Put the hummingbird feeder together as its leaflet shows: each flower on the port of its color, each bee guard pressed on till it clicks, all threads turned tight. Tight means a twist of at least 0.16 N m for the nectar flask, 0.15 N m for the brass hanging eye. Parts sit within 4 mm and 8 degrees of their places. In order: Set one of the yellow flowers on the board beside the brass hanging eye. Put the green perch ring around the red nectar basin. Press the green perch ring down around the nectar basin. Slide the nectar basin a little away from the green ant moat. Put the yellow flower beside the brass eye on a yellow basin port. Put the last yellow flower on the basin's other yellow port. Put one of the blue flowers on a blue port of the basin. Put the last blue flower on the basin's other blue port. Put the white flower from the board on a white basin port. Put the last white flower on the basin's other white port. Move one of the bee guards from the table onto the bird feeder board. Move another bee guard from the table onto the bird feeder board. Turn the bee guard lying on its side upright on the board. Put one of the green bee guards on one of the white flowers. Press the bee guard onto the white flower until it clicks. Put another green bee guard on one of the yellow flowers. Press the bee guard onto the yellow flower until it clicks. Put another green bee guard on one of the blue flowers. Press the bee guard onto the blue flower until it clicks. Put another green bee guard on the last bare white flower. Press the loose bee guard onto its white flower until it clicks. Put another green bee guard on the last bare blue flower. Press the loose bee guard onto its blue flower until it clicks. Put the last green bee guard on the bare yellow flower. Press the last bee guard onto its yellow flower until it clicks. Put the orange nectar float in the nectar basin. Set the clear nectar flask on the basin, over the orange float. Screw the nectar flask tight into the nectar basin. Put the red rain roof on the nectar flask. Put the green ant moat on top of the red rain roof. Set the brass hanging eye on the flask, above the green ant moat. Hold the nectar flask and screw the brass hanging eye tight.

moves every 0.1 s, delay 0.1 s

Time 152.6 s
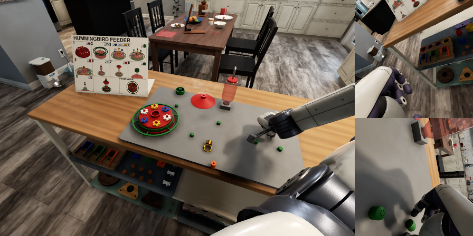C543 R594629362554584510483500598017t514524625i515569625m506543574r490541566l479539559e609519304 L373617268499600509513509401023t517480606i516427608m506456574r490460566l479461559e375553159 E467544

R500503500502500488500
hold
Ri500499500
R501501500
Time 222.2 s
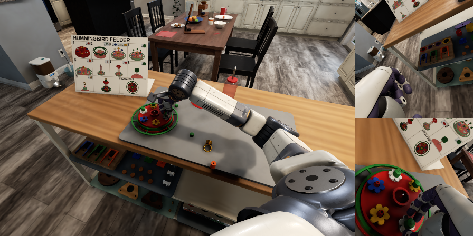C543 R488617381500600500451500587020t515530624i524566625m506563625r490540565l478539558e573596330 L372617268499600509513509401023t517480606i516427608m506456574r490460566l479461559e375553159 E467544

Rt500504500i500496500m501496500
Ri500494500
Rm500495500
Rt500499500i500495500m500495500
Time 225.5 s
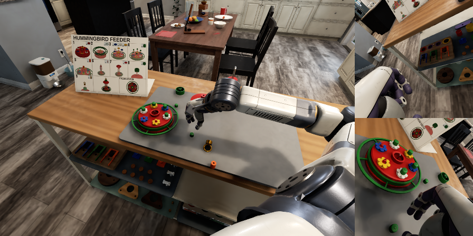C543 R516614363500600500451500587027t515526624i523568626m506568625r490540566l478539559e607573315 L372617268499600509513509401023t517480606i516427608m506456574r490460566l479461559e375553159 E467544

R498511499500502500500
R495522497500503500500
R495530497
R498527499
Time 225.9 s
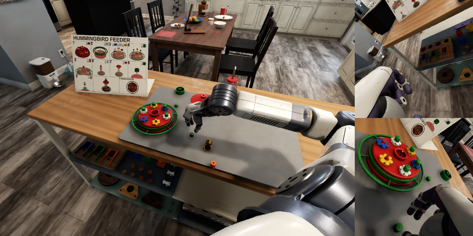C543 R515619362500600500453500588027t515526624i523568626m506568625r490540566l479539559e606577315 L372617268499600509513509401023t517480606i516427608m506456574r490460566l479461559e375553159 E467544

R500522500
R500517499
R500510500
hold
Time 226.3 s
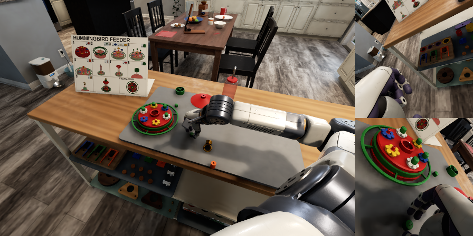C543 R514628362500600500453500588027t515526624i523568626m506568625r490540566l479539559e605582313 L372616268499600509513509401023t517480606i516427608m506456574r490460566l479461559e375553159 E467544

hold
R500500500
hold
Rt500504500i500493499m500496500
R499499500
Rt500504500m500496500
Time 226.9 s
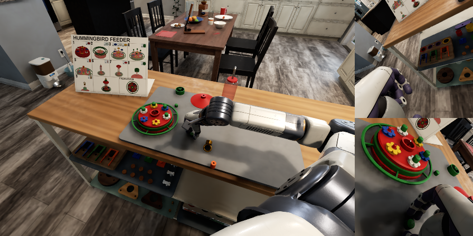C543 R514628362500600500453500588023t515528624i523565625m506566625r490540566l479539559e605582313 L372617268499600509513509401023t517480606i516427608m506456574r490460566l479461559e375553159 E467544

Rt500504500i500496500m500496500
Ri500496500m500496500
Rt500504500m500496500
Rt500504500i500496500m500495500
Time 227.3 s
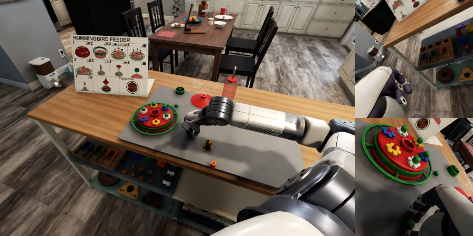C543 R514628362500600500453500588013t515532624i524559625m506561625r490540566l479539559e605582313 L372617268499600509513509401023t517480606i516427608m506456574r490460566l479461559e375553159 E467544

Rt500499500i500501500m500495500
Rt500502500i500499500m500499500
Rt501508498i499497499m500498499r500500499l500500499
Rt501512497i499496499m500498498r500500497l501500497
Rt501509497
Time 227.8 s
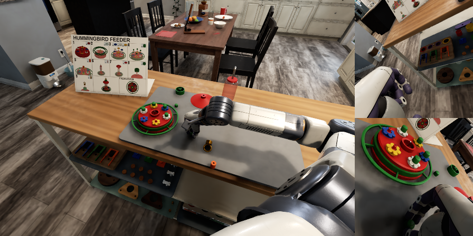C543 R514628362500600500453500588011t515532625i524559625m506559626r490540566l478539559e605582313 L372617268499600509513509401023t517480606i516427608m506456574r490460566l479461559e375553159 E467544

R500496500m500496498r500500497
R499489501i499496498r500500497l501500498
R489480504l501500498
R473473509t501509497r500500497l500500498
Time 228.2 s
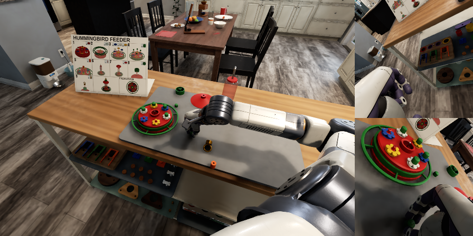C543 R514626362500600500453500588010t515534624i523559625m507559625r490540562l479539556e605581314 L372617268499600509513509401023t517480606i516427608m506456574r490460566l479461559e375553159 E467544

R457470513500499500500r500500497l500500498
R447469515l500500498
R443472516i500495499r500501497l500501498
R441476516500499500500
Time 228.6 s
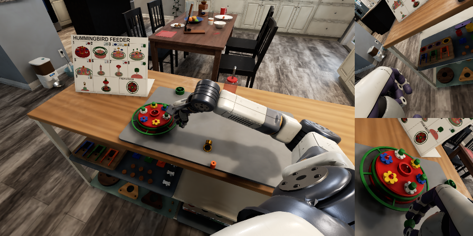C544 R497614367500600500452500588010t515534624i523559625m507559625r490540559l479539553e582594326 L372617268499600509513509401023t517480606i516427608m506456574r490460566l479461559e375553159 E467544

R440483516500498500500l500501499
R440492517t500510497r499501499l500501499
R444503516501499500500m499495497
R453513513501499500500t501511497i498495498r499502499l500501499
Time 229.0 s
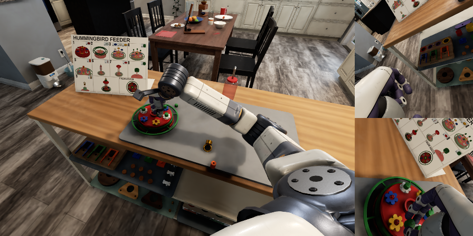C543 R477608373500600499451501587009t515534624i524558625m507559625r490541557l479541552e562596334 L372616268499600509513509401023t517480606i516427608m506456574r490460566l479461559e375553159 E467544

R469515508i498494498m499494497
R486510504m500494498
hold
hold
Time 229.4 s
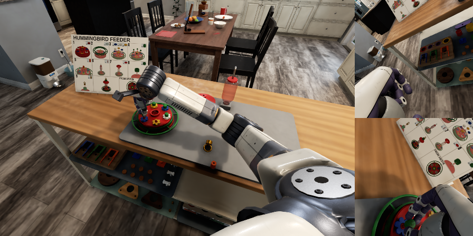C543 R464613377501600500450500587009t515534624i523558625m506559625r490542556l478542551e549597335 L373617268499600509513509401023t517480606i516427608m506456574r490460566l479461559e375553159 E467544

hold
R500504500
R500507500
R501511500
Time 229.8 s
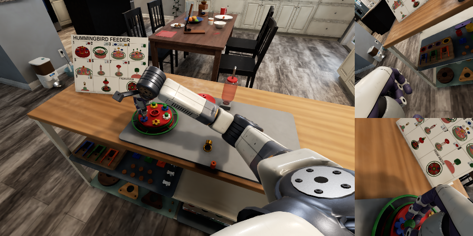C543 R464614377500600500450500587009t515534624i523558625m506559625r490542556l478542551e550598335 L372617268499600509513509401023t517480606i516427608m506456574r490460566l479461559e375553159 E467544

R501512500
R500509500
hold
hold
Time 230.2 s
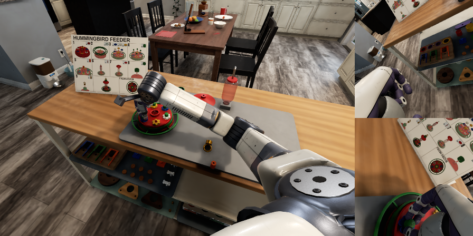C543 R464617377500600500450500587009t515534624i523558625m506558625r490542556l478542551e550599334 L372617268499600509513509401023t517480606i516427608m506456574r490460566l479461559e375553159 E467544

R501499500t500509498i500496499m500496499
R500497501t500503499i500499499m500499499
R500495501t500499500i500501500m500501500
R500495500t500497500i499503500m500503500
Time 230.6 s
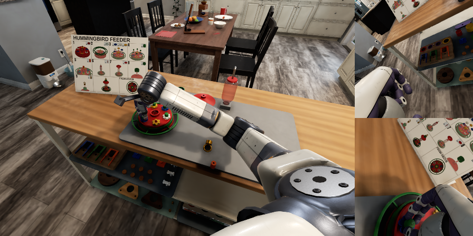C543 R464617377500600500450500587010t515534624i524558625m506559625r490542556l478542551e550599334 L372617268499600509513509401023t517480606i516427608m506456574r490460566l479461559e375553159 E467544

hold
R500498500
Ri500502500r500499502l500499501
Rm500501500r500499504l500499504
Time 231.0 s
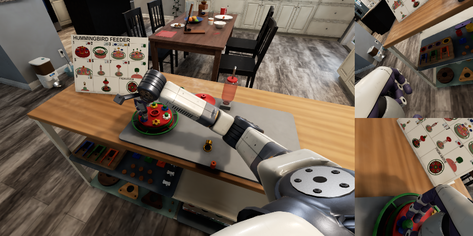C543 R464615377500600500450500587015t515531624i523561625m506562625r490542556l478542551e550599335 L372616268499600509513509401023t517480606i516427608m506456574r490460566l479461559e375553159 E467544

Rl500499503
Rt500505500i501496500m500495500r500499508l501498507
Rm500495500
R500501500i500495500m500495500
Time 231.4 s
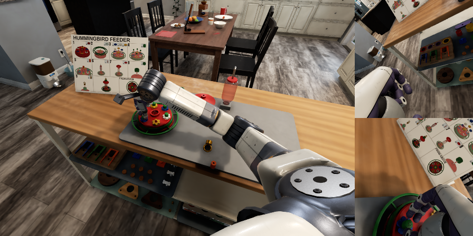C543 R464615377500600500450500587015t515532624i523562625m506562625r490541561l478540555e550599335 L372617268499600509513509401023t517480606i516427608m506456574r490460566l479461559e375553159 E467544

Rt500504500i500495500m500495500
Rt500499500i500495500m500495500
Rt501507497i499497498m500497498
Rt501508497i499498498r500500498l500501499
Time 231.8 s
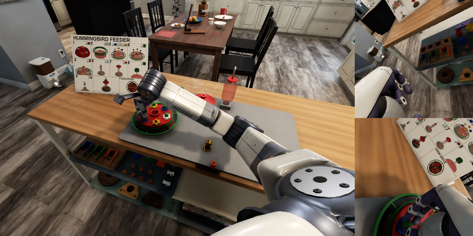C543 R464615377500600500450500587007t515534625i524557626m506556626r490541566l479539559e550599335 L372617268499600509513509401023t517480606i516427608m506456574r490460566l479461559e375553159 E467544

R500503500t501511498i499497499m500496498l500501498
R500504500t500509498r500500497
R500507500l501500498
R500511500i499496499m499494498
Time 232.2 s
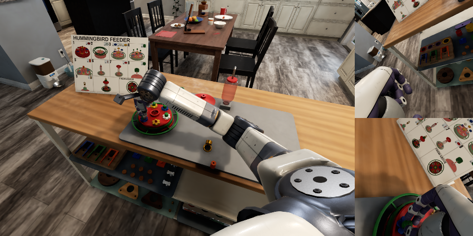C543 R464615377500600500450500587005t515537624i524557626m507557626r490541564l478540558e550599335 L372616268499600509513509401023t517480606i516427608m506456574r490460566l479461559e374553159 E467544

R500514500
R500514500t501508498
Rm500495498
hold
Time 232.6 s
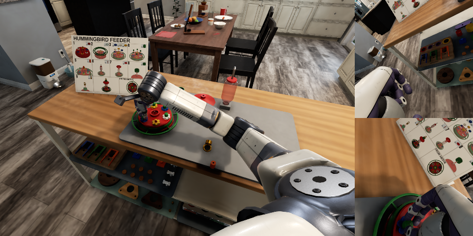C543 R463616378499600501450498587006t514536624i524557626m506556626r490540562l479539556e550599335 L372616268499600509513509401023t517480606i516427608m506456574r490460566l479461559e374553160 E467544

hold
R500505500t501505499i499498499m500498499
R500498500t500501500i500499500m500500501
R500497500t500498500i500502500m500502500
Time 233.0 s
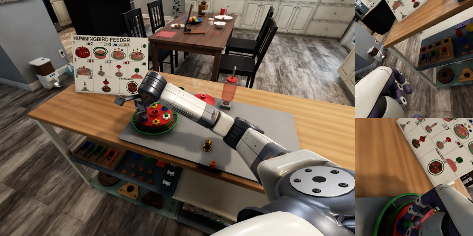C543 R464616378500600501450499587007t514534625i524557626m506556626r490540562l479539556e550599335 L372617268499600509513509401023t517480606i516427608m506456574r490460566l479461559e374553160 E467544

R500499500t500496500i500504500m500504500
R500503500t500495499i500507499m500507499r500500501l500500501
R500506500t501497499r500500502l500500502
Rt501499500i500502500
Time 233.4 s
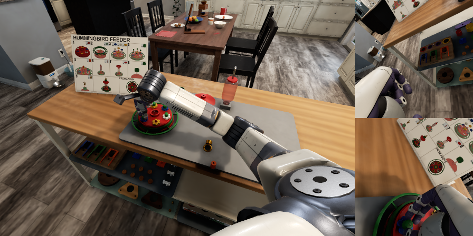C543 R464616377500600500450500587015t514531625i524561626m506560625r490540563l479539557e550599334 L372616268499600509513509401023t517480606i516427608m506456574r490460566l479461559e375553159 E467544

Rt501501500m500501500r500500502l500500502
Rr500500502
hold
hold
Rt500505500i500494500m500496500
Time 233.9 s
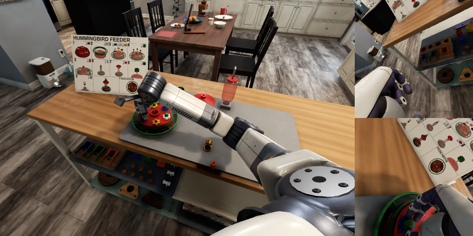C543 R464617377500600500450500587018t515531624i524563626m506564625r490540566l478539559e550600334 L372616268499600509513509401023t517480606i516427608m506456574r490460566l479461559e375553159 E467544

hold
Ri500494500m500495500
Rt500499500m500495500
Ri499498499m500495500
Rt500504499i499496499m500499500
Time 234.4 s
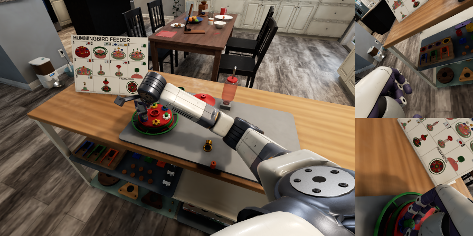C543 R464617377500600500450500587011t515532625i525558626m506558626r490540566l478539559e550600334 L372617268499600509513509401023t517480606i516427608m506456574r490460566l479461559e375553159 E467544

Rt501512497i499494498m500498498r500500498l501500499
Rt501517495i498491497m500496497r500500497l501500497
R500499500
R500496500i498491497m500495497r500500497
R500495500t502515495r500500497l501500498
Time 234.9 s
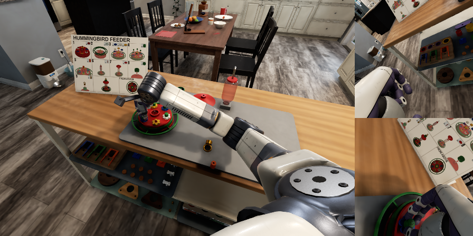C543 R464617377500600500450500587008t515534624i524558626m506558625r490540563l479539557e550599334 L372617268499600509513509401023t517480606i516427608m506456574r490460566l479461559e375553159 E467544

Rt502516495i498490497m500494498l501500498
Rm500494497r500500497l500500498
Ri498490496l500500498
Rr500501497l500500498
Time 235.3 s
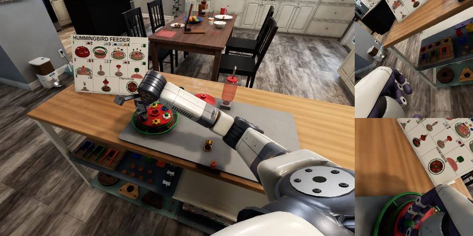C544 R464616377500600500450500587008t515535624i524558626m506558625r490540560l479539554e550599334 L372616268499600509513509401023t517480606i516427608m506456574r490460566l479461559e375553159 E467544

hold
Rt502512496i498493497m500495498
R500500500t500504499i499498500m500498500r500500501
R500501500t500499500i500501500m500501500r500499501l500500501e502497501
R500502500t500497500i500503500m500503500
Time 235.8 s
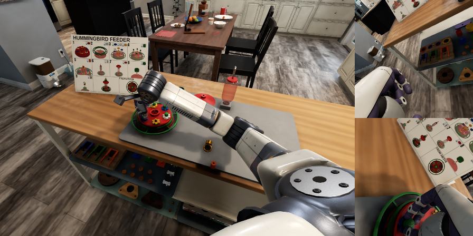C544 R464616377500600500450500587010t515534625i525559626m507558625r490541558l479539553e550599334 L372616268499600509513509401023t517480606i516427608m506456574r490460566l479461559e375553159 E467544

R500500500t500495499i500504499m500505499
R502489501t500491500i499511499m500510500r500500503l500500503
R506478505t500494500i499509499m500507500r500500504l500500504
R520476520500499500500i499505500r500499503
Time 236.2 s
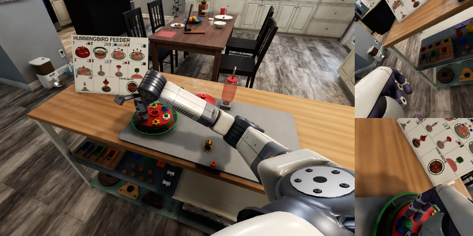C543 R464614377500600500450500587024t515527624i524566625m507566625r490540560l478539555e551598335 L372617268499600509513509401023t517480606i516427608m506456574r490460566l479461559e375553159 E467544

R536485535r500500502l501500503
R549493547500499500500r500500502l500500502
R552499549i500499500r500500502
R551505549500499500500r500500502l500500501
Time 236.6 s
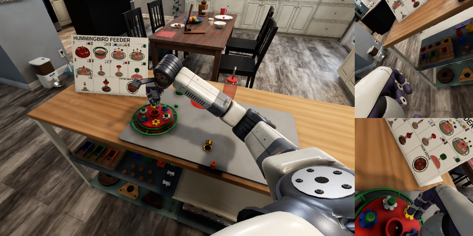C543 R478609391500600500449500586028t515525624i524568625m507568625r490540564l479539559e558593336 L372617268499600509513509401023t517480606i516427608m506456574r490460566l479461559e375553159 E467544

R549509548500499500500
R543514542500499500500r500501501
R535515534
R521511519
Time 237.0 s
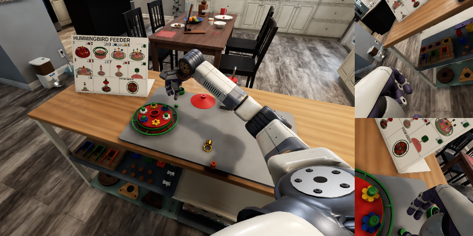C543 R498614409500600499448501585027t515525624i524568625m507568625r490540566l479539559e568590335 L372617268499600509513509401023t517480606i516427608m506456574r490460566l479461559e374553159 E467544

R509504508
hold
R499500500
hold
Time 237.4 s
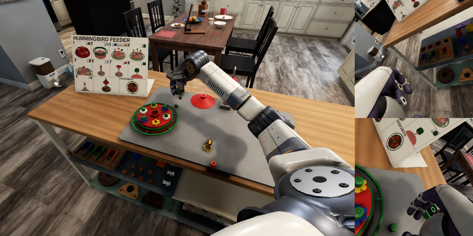C543 R500615411500600500448500585027t515525624i524568625m507568625r490540566l479539559e569590335 L372617268499600509513509401023t517480606i516427608m506456574r490460566l479461559e375553159 E467544

R498506499
R495516497
R493525496500499500500
R495528497
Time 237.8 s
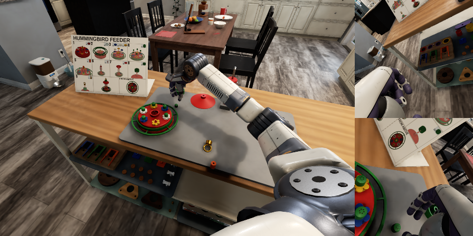C543 R499618411500600500448500585027t515525624i524568625m507568625r490540566l479539559e569591335 L372617268499600509513509401023t517480606i516427608m506456574r490460566l479461559e375553159 E467544

R498525499
R500521499
R500514500
hold
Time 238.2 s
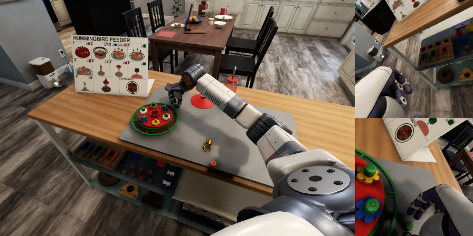C543 R498627410500600500447500585027t515525624i524568625m507568625r490540566l479539559e568595333 L372617268499600509513509401023t517480606i516427608m506456574r490460566l479461559e375553159 E467544

hold
hold
Rt500505500i500495500m500496500
hold
R501499500t500505500i500495500m500496500
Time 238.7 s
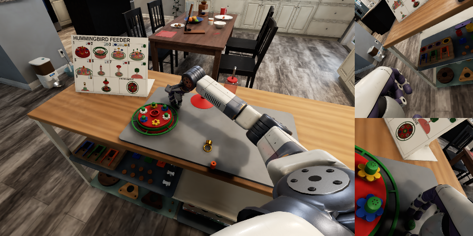C543 R498628410500600500447500585023t515527624i524566626m507566625r490540566l479539559e568595332 L372617268499600509513509401023t517480606i516427608m506456574r490460566l479461559e375553159 E467544

Rt500504500i500495500m500496500
R501500500t500504500i500495500m500496500
Rt500504500i500494500m500496500
Rt500504500i500494500m500496500
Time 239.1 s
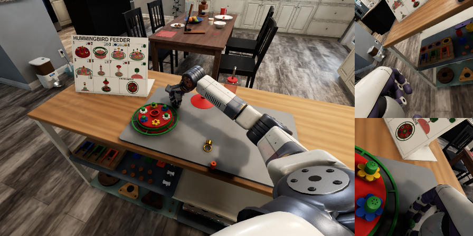C543 R498628410500600500447500585013t515532624i524560626m507561625r490540566l479539559e569595332 L372617268499600509513509401023t517480606i516427608m506456574r490460566l479461559e375553159 E467544

Rt500502500i500499500m500499500
Rt501507498i499498499m500498499r500500499l500500499
Rt501512496i498496498m499496498r500500497l501500497
R500499500t501513495i498494497m499495497
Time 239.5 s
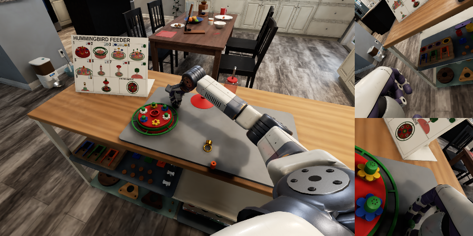C543 R498628410500600500447500585010t515534624i524558626m506560625r490540565l479539558e569595332 L372617268499600509513509401023t517480606i516427608m506456574r490460566l479461559e375553159 E467544

R499490499t501513496i499492497m499493497r500500497
R497479496r500500497l500500498e502491505
R490464484500498500500l500500498
R483456470500496500500r500500497l500500498
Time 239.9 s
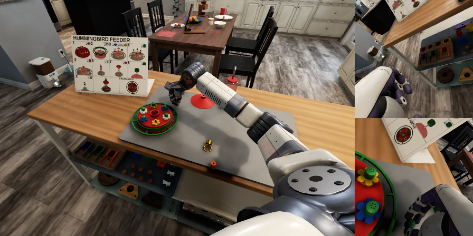C544 R497623409500600500447500585009t515534624i524557625m506560625r491540561l479539556e569594333 L372617268499600509513509401023t517480606i516427608m506456574r490460566l479461559e375553159 E467544

R475456455500494500500i498494498r499500497l501501498
R472465446500494500500
R469481441499494500500r500501498l500501498
R468496440499494500500
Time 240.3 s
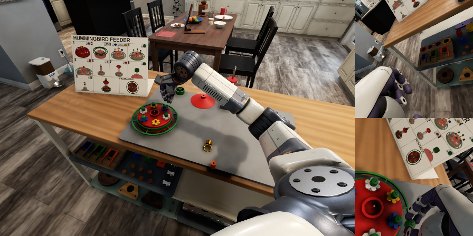C543 R486607389500600501440499580009t515534624i524557625m506559625r490540558l479540553e569591335 L372617268499600509513509401023t517480606i516427608m506456574r490460566l479461559e375553159 E467544

R471512447499494500500
R477520459499495500500r499501499l500501499
R487518476
hold
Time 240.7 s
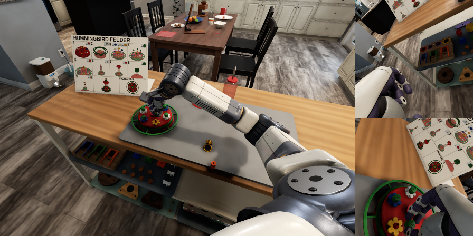C543 R478612373500600500436500577009t515534624i524557625m506560625r490541557l478541552e567595333 L372617268499600509513509401023t517480606i516427608m506456574r490460566l479461559e375553159 E467544

R499502499r500501499
hold
R500500500
R500501500
R499505500
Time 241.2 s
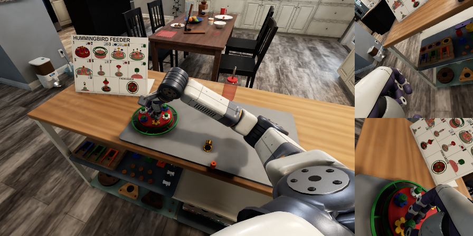C543 R477613372500600500436500576009t515534624i524557625m506560625r490542556l478542551e566597332 L372617268499600509513509401023t517480606i516427608m506456574r490460566l479461559e375553159 E467544

R498509500
R499512500
R500510500
R500507500
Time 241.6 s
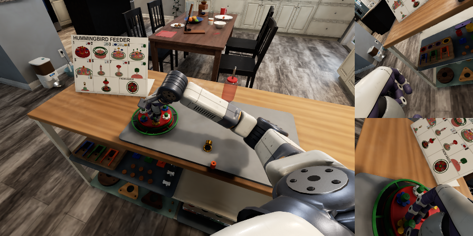C543 R476616372500600500436500576009t515535624i524557625m506559625r490542556l478542551e566598332 L372617268499600509513509401023t517480606i516427608m506456574r490460566l479461559e375553159 E467544

hold
hold
R501500501t500507498i499496499m500498499
R501498501t500499500i500500501m500500501
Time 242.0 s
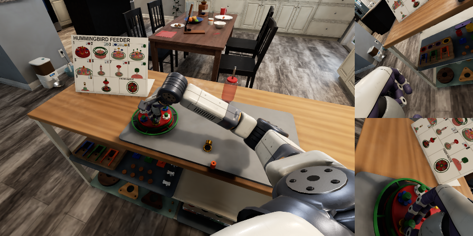C543 R476617372500600500436500576009t515535624i524557625m506559624r490542556l478542551e567598331 L372617268499600509513509401023t517480606i516427608m506456574r490460566l479461559e375553159 E467544

R501496501t500498500i500502500m500502500
R500495501t500497500i500503500m500503500
Ri500503499
Rm500501500
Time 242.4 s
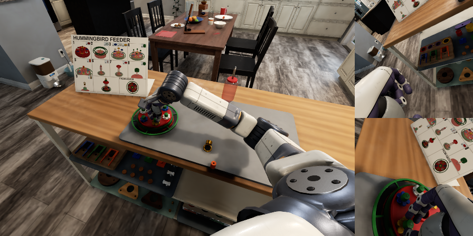C543 R477615372500600500436500577014t515532624i524560626m506561625r490542556l478542551e567598331 L372617268499600509513509401023t517480606i516427608m506456574r490460566l479461559e375553159 E467544

Ri500502500r500500503l500499501
Ri500502500m500501500r500499504l501497503
Rr500497504l501498505
Rt500505500i500495500m501496501r500498508l501499507
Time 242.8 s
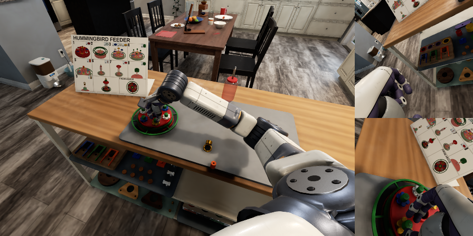C543 R477615372500600500436500576017t515531624i524563625m506563625r490541560l479539554e566598332 L372617268499600509513509401023t517480606i516427608m506456574r490460566l479461559e375553159 E467544

Ri500495500m501496501r500499506
Rt500505500i500495500m501496500
Rt501500500i500494500m500494500l500500501
Rm500494500
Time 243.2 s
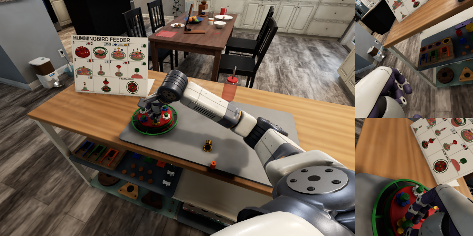C543 R477615372500600500436500576008t515534625i524558626m507558626r490540566l479539560e566598332 L372617268499600509513509401023t517480606i516427608m506456574r490460566l479461559e375553159 E467544

R500501500i500500499
Rt501510497i499497498m499498498r500500499l500500499
Rr500501498l500500498
Rt500510498m500498498
